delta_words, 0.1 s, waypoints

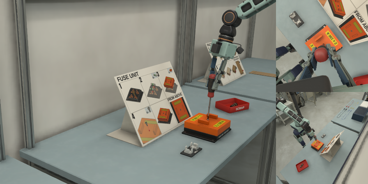R 326 388 1452, -24 96 -12, -51 -2 86, 28. Base. Camera 610, 1 29 96, 100 -2 0

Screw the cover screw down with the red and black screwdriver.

R down 1 near 1 cw 25 tipright 1 close 8 B500500500
